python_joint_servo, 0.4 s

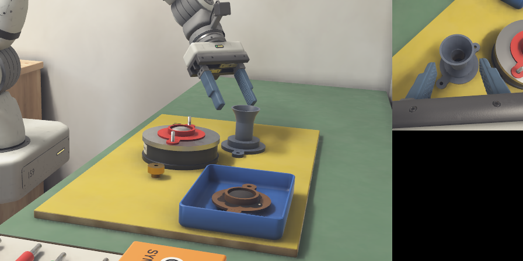R joints -7 14 121 -72 40 -67, 588 -74 93, 48 -56 -68, -76 -65 0, 60. Torso joints 382. Camera 694 -1129 325, -16 95 -27, 98 18 4
arm.servo_j([-0.117, 0.252, 2.104, -1.262, 0.691, -1.174])
arm.gripper.move(0.060)
torso.move(0.382)

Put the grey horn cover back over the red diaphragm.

arm.servo_j([-0.064, 0.348, 2.093, -1.389, 0.627, -1.057])
arm.gripper.move(0.051)
